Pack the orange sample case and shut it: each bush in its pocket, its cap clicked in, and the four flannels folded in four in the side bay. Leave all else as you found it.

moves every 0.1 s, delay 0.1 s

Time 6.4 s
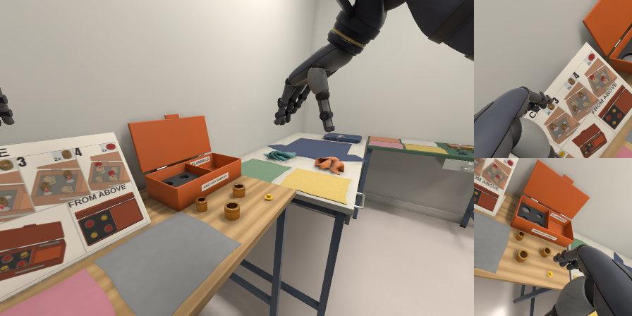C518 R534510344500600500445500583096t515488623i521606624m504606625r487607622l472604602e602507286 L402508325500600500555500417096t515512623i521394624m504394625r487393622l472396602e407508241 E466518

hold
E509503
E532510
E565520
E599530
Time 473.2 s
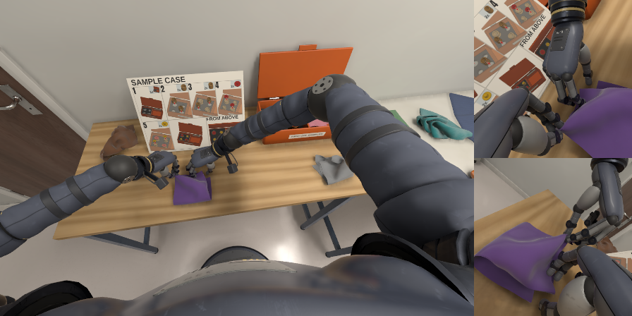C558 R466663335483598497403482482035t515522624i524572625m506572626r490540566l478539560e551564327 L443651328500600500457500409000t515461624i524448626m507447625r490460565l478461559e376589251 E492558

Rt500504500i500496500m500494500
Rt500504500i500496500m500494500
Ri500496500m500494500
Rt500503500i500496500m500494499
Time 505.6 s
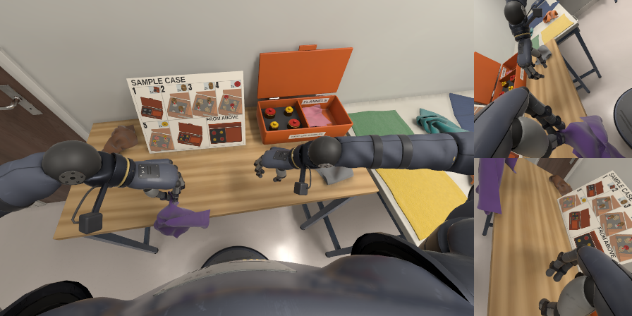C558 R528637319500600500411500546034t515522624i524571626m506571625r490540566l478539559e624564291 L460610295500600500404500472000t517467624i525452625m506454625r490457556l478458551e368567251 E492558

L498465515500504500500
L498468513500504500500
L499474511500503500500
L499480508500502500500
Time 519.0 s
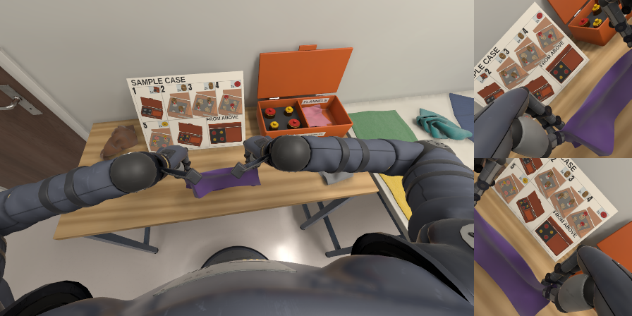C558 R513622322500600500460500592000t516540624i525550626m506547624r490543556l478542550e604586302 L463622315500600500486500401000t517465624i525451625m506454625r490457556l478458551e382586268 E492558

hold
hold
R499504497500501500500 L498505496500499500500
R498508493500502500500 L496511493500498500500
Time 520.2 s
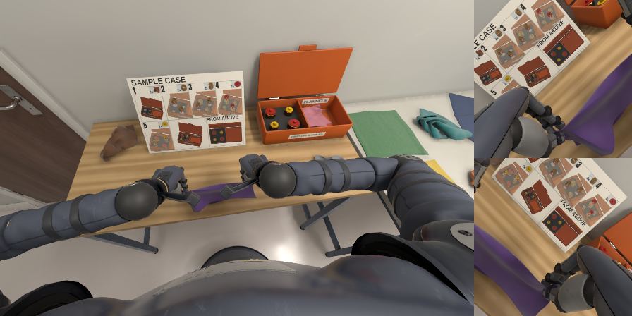C558 R510635314500600500469500595000t516540624i525550626m506547624r490543556l478542550e598597299 L458638307500600500495500400000t517465624i525451625m506454625r490457556l478458551e379590257 E492558

R499516512499501500500 L497517511498499500500
R499514516497500500500 L497514516497500500500
R499511519496500499500 L497511520496500500500
R499509522495500499500e498493508 L497509521495500499500
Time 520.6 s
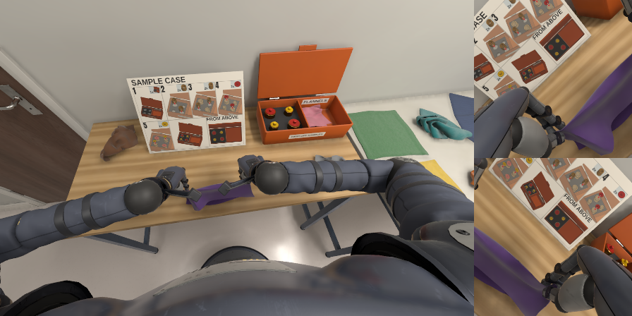C558 R509641319501600496470504595000t517540624i525550626m506547624r490543556l478542550e597597299 L457644312500600496496496400000t517465624i525451625m506454625r490457556l478458551e380591258 E492558

R498509522494500499500e498492509 L497508522494500499500
R498510521494500499500 L496509521494500499500
R498512520494500499500 L497509520494500499500
R498513519495500500500 L497510519495500499500
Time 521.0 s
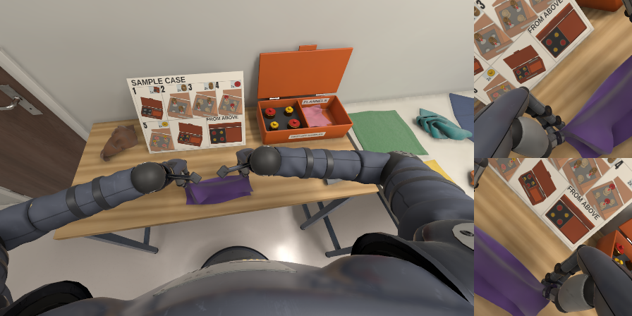C558 R508646327502599487470513594000t517540624i525550626m506547624r490543556l478542550e595595302 L456648320502599487496487401000t517465624i525451625m506454625r490457556l478458551e383591263 E492558

R499513519495500500500 L497511519495500500500
R499513519495500499500 L497512518495500500500e507498514
R499513519495500499500 L497512518494500499500
R498514519494500499500 L497512519494500499500
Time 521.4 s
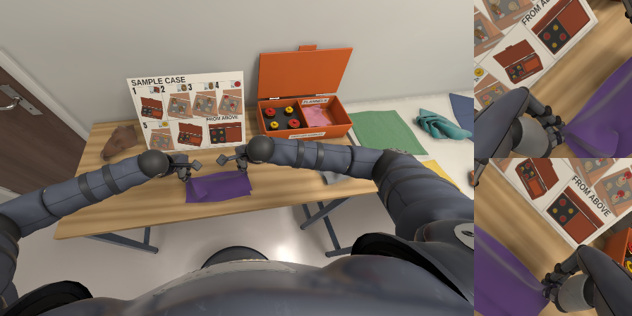C558 R507652335503598480470520593000t517540624i525550626m506547624r490543556l478542550e592596304 L455654327502598479496480402000t517465624i525451625m506454625r490457556l478458551e385591268 E492558

R498514519494500500500 L497511519494500499500
R498513519494500500500 L497511519494500499500
R499513519494500499500 L497510519494500499500
R499513519493500499500 L498510518493500499500
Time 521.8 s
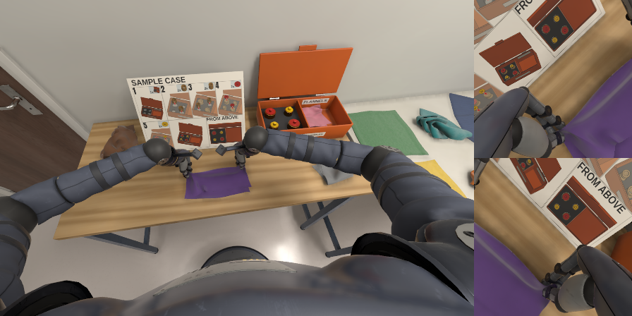C558 R506658342504595470470529591000t517540624i525550626m506547624r490543556l478542550e587596306 L454659335504595470496471405000t517465624i525452625m506454625r490457556l478458551e390592273 E492558

R499512517493500499500 L497508517494500499500
R499509514495500499500 L498507514495500499500
R500505509 L499504508
R501501504499500500500 L499500503499500500500
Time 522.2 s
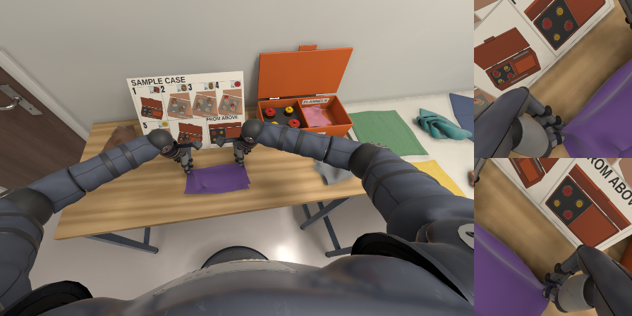C558 R505662347505593463471537588000t517540624i525550626m506547624r490543556l478542550e583596308 L453662339505593463495464407000t517465624i525452625m506454625r490457556l478458551e394592277 E492558

hold
hold
R501493498502500500500 L500494497
R502487494e510494501 L501489493502500500500
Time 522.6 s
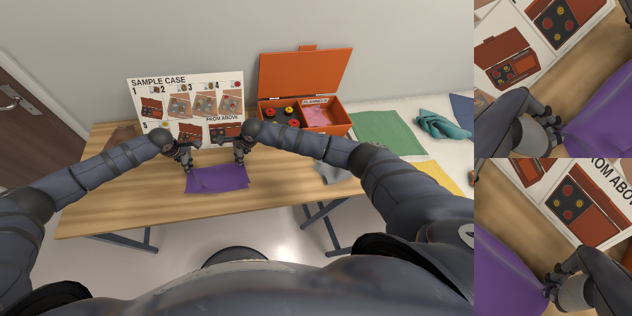C558 R505661346505593463470536588000t517540624i525550626m506547624r490543556l478542550e583596308 L453661339505593463495463407000t517465624i525452625m506454625r490457556l478458551e393592277 E492558

R503481489503500501500e513492500 L502484489503500500500
R503477486503500501500 L502481486503500501500
R503476484504500500500 L502478484503500501500
R503476484504500500500 L501479484504501500500
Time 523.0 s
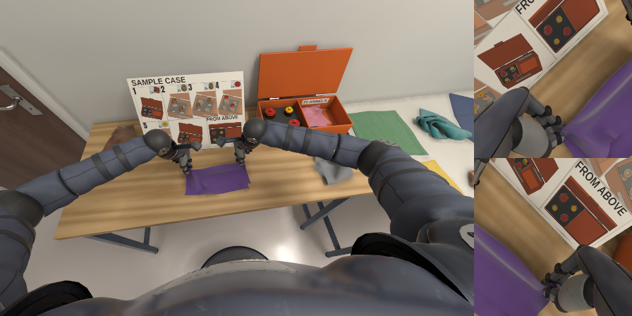C558 R506652341504595468470532590000t517540624i525550626m506547624r490543556l478542550e588593308 L454654334504595468496468405000t517465624i525452625m506454625r490457556l478458551e389590274 E492558

R503477484503500500500 L501480484504501500500
R503477484503500500500 L502481484503500501500
R503477485503500500500 L502481484503500501500
R503477485503500501500 L502482484503500500500
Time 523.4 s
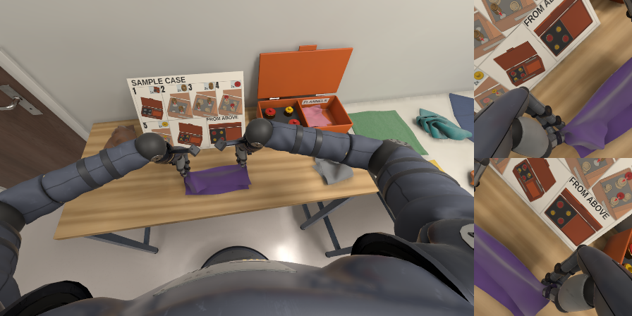C558 R507643334504596473470527592000t517540624i525550626m506547624r490543556l478542550e592591307 L455646327503596474496474404000t517465624i525451625m506454625r490457556l478458551e385588271 E492558

R502480487503500501500 L501485486502500500500e492493495
R502485490 L501489489502500500500e494494497
R501492495 L500494495
R501497499
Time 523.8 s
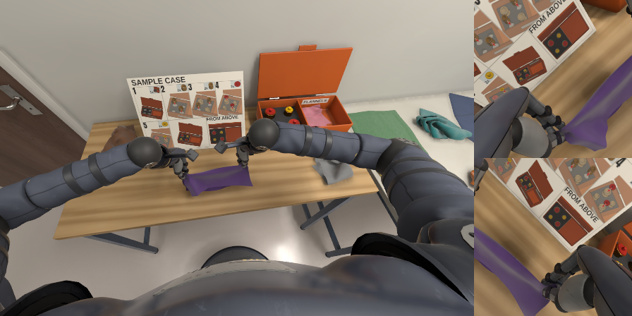C558 R507636330503597476470524593000t517540624i525550626m506547624r490543556l478542550e594590307 L455641323504597477496477403000t517465624i525451625m506454625r490457556l478458551e383586269 E492558

hold
hold
hold
hold
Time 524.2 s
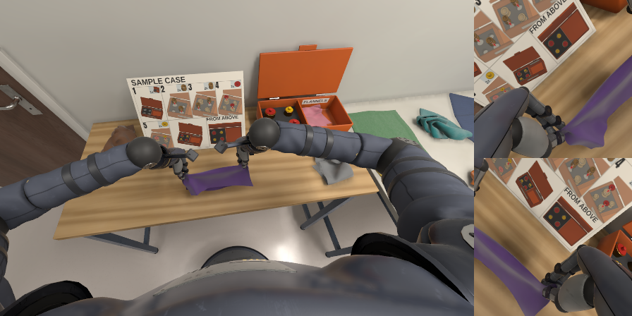C558 R507636330503597476470524592000t517540624i525550626m506547624r490543556l478542550e594590307 L455641323504597476496477403000t517465624i525451625m506454625r490457556l478458551e383586269 E492558

R500500500
L499500500
R501502500 L499501500499500500500
R501507501496499499500 L499505502497500500500
R501513501492500498500 L499509504494500500500
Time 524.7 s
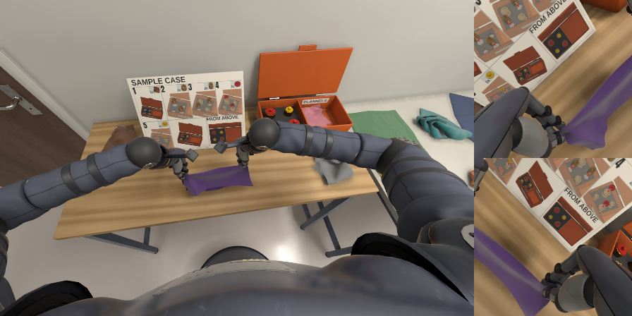C558 R507636330503597475470524592000t517540624i525550626m506547624r490543556l478542550e594590307 L455641323504597475496476403000t517465624i525451625m506454625r490457556l478458551e383586269 E492558

R500516503491500499500 L499512507493500499500
R499518505491500499500 L498514509493501499500
R499517509493500499500e494500503 L498513511494501499500
R499515511496500499500 L498512513496500500500
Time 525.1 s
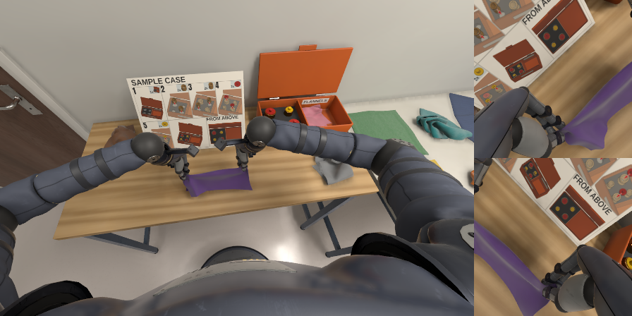C558 R507643331505593463471537588000t517540624i525550626m506547624r490543556l478542550e591591308 L455646325504594466495466406000t517465624i525451625m506454625r490457556l478458551e385587272 E492558

R499514511497500500500 L498512514498500500500
R499515511 L498512514498500500500
R499515512499500500500 L498512513498500499500
R499515511 L498512512498500499500
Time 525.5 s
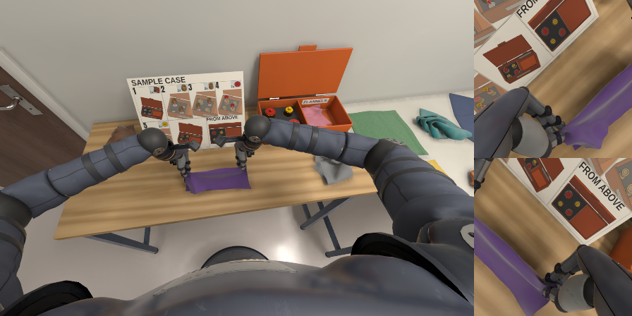C558 R507649335505591460471540587000t517540624i525550626m506547624r490543556l478542550e588593308 L454651331505593463495463407000t517465624i525451625m506454625r490457556l478458551e389589275 E492558

R499515510499499500500 L498513512498500500500
R499516510 L498513511
R500516510500500500500 L498514511499500500500
R500516509 L498514510
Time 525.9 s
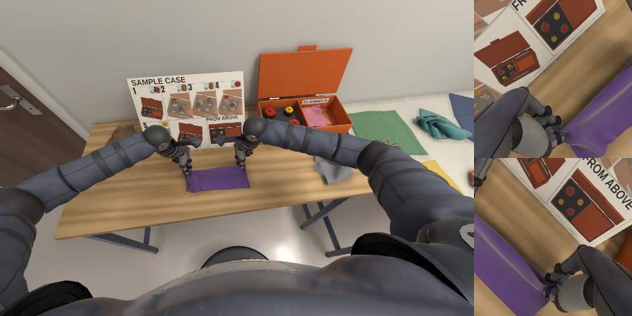C558 R506656340506591459470541586000t517540624i525550626m506547624r490543556l478542550e586594308 L454656335505592460495461408000t517465624i525451625m506454625r490457556l478458551e392591277 E492558

R500516508501500500500 L499513508
R500514506 L499511506
R500508504501500500500 L499507504
hold
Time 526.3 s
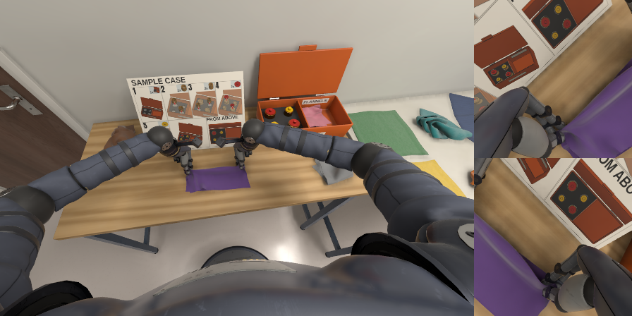C558 R506661342506591459471540587000t517540624i525550626m506547624r490543556l478542550e584596308 L453661338505591460495460408000t517465624i525451625m506454625r490457556l478458551e394592278 E492558

hold
Lt504458478
Rt504536480i493481490m499487491r499499501l500500501 L499500501t503463481i493517491m498515489r500500501
R500501502t501515492i497496497m500501497r499500503 L499500503t500482493i497502498m500499496r500500503l501502503
R500501503t499492499i500514501m501516501r500497508l501498505 L499501503t499503499i500485501m500482500r500502508l501501505
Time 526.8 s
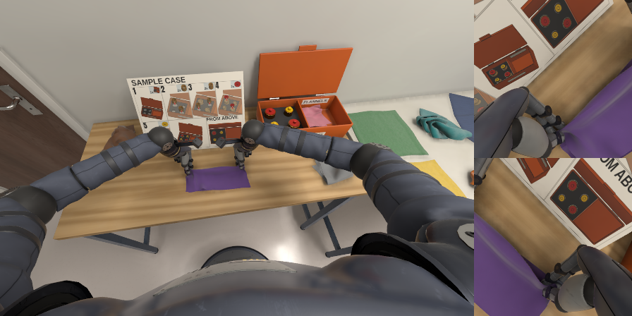C558 R506662343506591460471540587000t517541624i525551626m506548624r490543556l478542551e584596308 L453662339505591460495460408000t517465624i525451625m506453625r490457556l478458551e394592278 E492558

R500501503t498484500i500516500m501520501r500498506l501498508 L499501503t498510500i500483500m500481500r500502505l500501505
R500501503t497480501i499517499m501521502r500499504 L500500503t498515501i499481500m500481501r500501503l500501503
R499500502t499487501i499509499m500510501r500500502 L501499503t499511501i499490499m500490501r500500502
R499500502t500496501i499502500m500502501r500500502 L500500503t500504501i499497500m500497501l500500502
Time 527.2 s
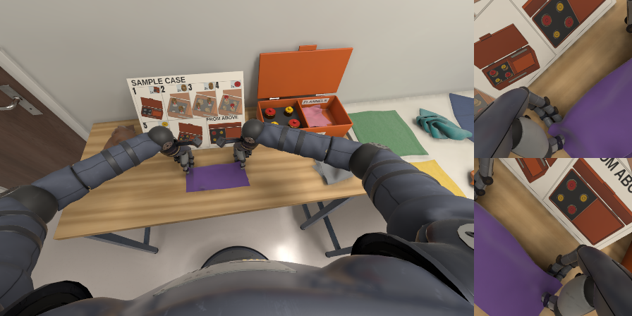C558 R506662344506591460471540587028t515526624i524569626m507569625r490541563l479539558e583596308 L453662340505591460495460408027t515474624i524431626m506432625r490459562l479460557e395592279 E492558

R499500502r500500502 Li500502499m500501500l500500502
Rt500502500i500498500m500498500r500500502 L500500501t500499500i500502500r500500502
R500500501t500501500 Lm500501500
Ll500501501
